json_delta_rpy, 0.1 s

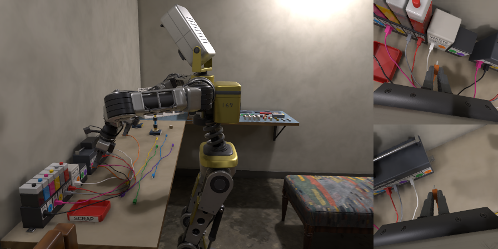R 488 -298 121, 42 -6 -91, -15 -99 0, 11. L 488 158 122, 41 6 -91, 14 -99 0, 11. Base. Camera 44 1190 579, 5 -96 -26, -100 -6 1

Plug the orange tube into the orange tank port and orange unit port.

{"right": {"position": {"x": 10.3, "y": 1.6, "z": -16.0}, "rotation": {"roll": -0.1, "pitch": 0.0, "yaw": 2.5}, "grip": 0.00}, "left": {"position": {"x": 10.0, "y": 0.0, "z": -16.3}, "rotation": {"roll": 0.0, "pitch": -0.2, "yaw": -2.3}, "grip": 0.00}}
